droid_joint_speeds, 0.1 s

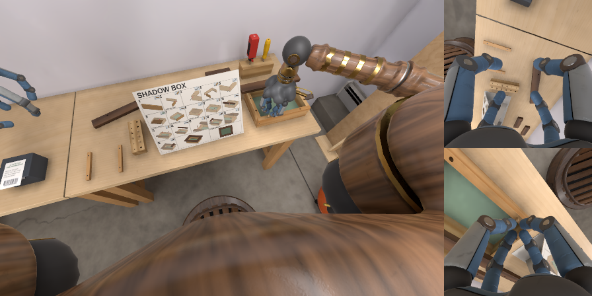R joints 78 80 -98 130 77 -90 -39, 500 -360 121, 0 0 -100, -2 100 0, 15, tips 0 -18 179, 18 0 178, 0 17 178, -17 1 178. L joints 80 98 -85 104 99 -92 -92, 595 530 305, 0 0 -100, 46 89 0, 88, tips 0 54 179, 53 0 179, 0 -54 179, -54 0 179. Torso joints 321. Base. Camera 94 -15 743, 41 -11 -91, -26 -97 0

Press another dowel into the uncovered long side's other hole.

[0.00, 0.01, 0.01, -0.01, 0.01, 0.00, -0.01, 0.91, 0.000, 0.000, 0.000, 0.000, 0.000, 0.000, 0.000, 0.000, 0.000, 0.000, 0.000, 0.000, 0.00, 0.00, 0.00, 0.00, 0.00, 0.00, 0.00, 0.55, 0.000, 0.000, 0.000, 0.000, 0.000, 0.000, 0.000, 0.000, 0.000, 0.000, 0.000, 0.000, 0.000, 0.000, 0.000, 0.00]
